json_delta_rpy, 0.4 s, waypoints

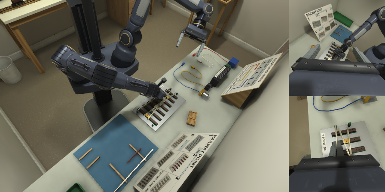R 370 284 56, -9 66 -75, 99 14 0, 3. L 378 378 406, 47 -71 -52, -74 -64 20, 110. Base. Camera 842 -231 1015, -44 34 -83, 52 85 7

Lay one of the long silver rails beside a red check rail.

{"right": {"position": {"x": -0.1, "y": 0.4, "z": -9.0}, "rotation": {"roll": -0.1, "pitch": 0.0, "yaw": -0.1}, "grip": 0.00}, "left": {"position": {"x": -0.1, "y": 0.0, "z": 0.0}}, "base": {"forward": -0.2, "left": 0.1, "turn_left": 0.0}}
